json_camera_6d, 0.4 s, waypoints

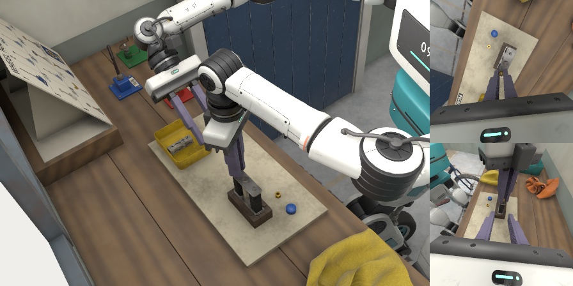R -11 -19 1004, 53 85 -3, -81 50 -30, 36. L 46 52 964, 14 66 73, -40 71 -57, 11. Camera 876, -14 -67 -73
{"right": {"position": [-0.011, -0.019, 1.004], "rotation": [0.242, -0.184, -0.953, -0.814, 0.496, -0.303], "gripper": 0.036}, "left": {"position": [0.046, 0.052, 0.964], "rotation": [0.904, 0.217, -0.369, -0.404, 0.715, -0.571], "gripper": 0.011}}

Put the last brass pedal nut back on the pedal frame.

{"right": {"position": [-0.010, -0.018, 1.004], "rotation": [0.243, -0.182, -0.953, -0.813, 0.498, -0.302], "gripper": 0.036}, "left": {"position": [0.046, 0.052, 0.964], "rotation": [0.905, 0.214, -0.368, -0.402, 0.713, -0.574], "gripper": 0.026}}
